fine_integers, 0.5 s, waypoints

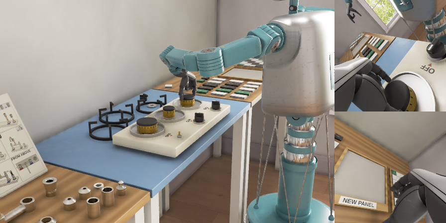R 387 -487 203, 0 0 -100, 97 -25 0, 60, tips 15 -4 124, 15 98 126, 6 44 74. L 386 355 95, 0 0 -100, 0 100 0, 48, tips 15 -3 124, 15 -90 126, 6 -43 74. Base. Camera -741 1710 628, 64 -69 -33, -74 -68 -2
38664,-48719,20257,-24816,-19251,-60,5981,1528,-424,12442,1531,9762,12570,637,4352,7400,38608,35491,9490,-65,31369,56,4822,1507,-332,12448,1500,-8980,12581,619,-4327,7394,0,0,0

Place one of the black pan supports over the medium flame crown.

38691,-48723,20282,-24816,-19252,-60,5926,1540,-354,12446,1543,9678,12576,639,4359,7363,38727,39281,17412,-8130,30312,12,4876,1507,-314,12444,1505,-9003,12579,621,-4363,7358,0,-1,0
